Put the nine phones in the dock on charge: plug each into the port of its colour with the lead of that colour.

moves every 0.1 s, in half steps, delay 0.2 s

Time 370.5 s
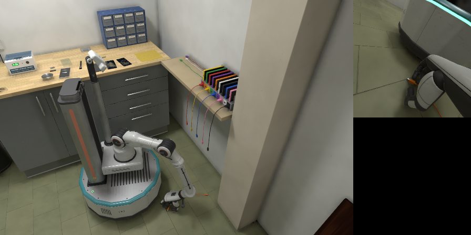C538 R483934501490599488405495531016t524540654i524594657m509562605r486558594l469556585e481781520

R508500497t500502500i500498500
R504496498t500503499i500496498m500500499r500500499l501500499
R500490498t501505499i501496498m500500497r500500497l501500497
R500482496i501496498m500500495r500500496l501500496
R499478492t500504499i500497499m500500495r500500496
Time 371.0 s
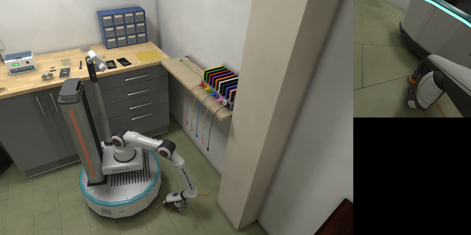C538 R486934500490599488405495531014t524541654i524592656m509562605r486558594l470556585e481782520

R501480490t500498501i500500501m499500503r500500502l500500502
R501486490i499503502m499500503
hold
Rm500500502
Rm500500502l500500501
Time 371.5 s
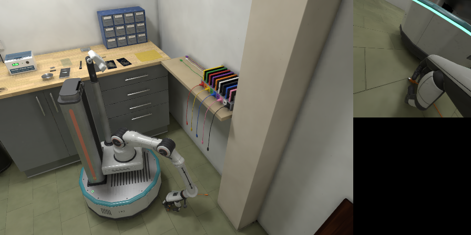C538 R486930498491599488405495531011t524543654i525590656m509561604r486557593l470556583e480778519

hold
hold
hold
hold
hold
